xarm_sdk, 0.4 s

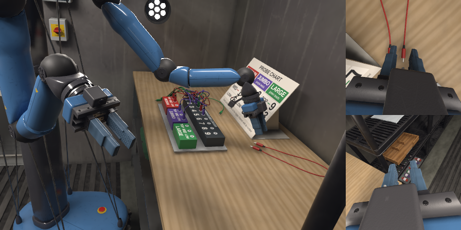R 524 -353 309, 89 -28 -37, -30 -95 0, 27. L 758 296 93, 50 -10 -86, -35 -93 -10, 27. Base. Camera 752 -704 581, -32 84 -44, 91 40 10
right.set_servo_cartesian([523.7, -352.7, 309.0, 179.4, -68.5, -16.7])
right.set_gripper_position(245)
left.set_servo_cartesian([757.8, 296.4, 93.1, -173.7, -29.8, -23.7])
left.set_gripper_position(244)
base.move(0.0, 0.0, 0.0)

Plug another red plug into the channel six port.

right.set_servo_cartesian([523.6, -352.7, 309.0, 179.4, -68.5, -16.7])
left.set_servo_cartesian([763.4, 295.8, 51.4, -179.7, -30.3, -14.9])
base.move(0.1, -0.1, 0.0)
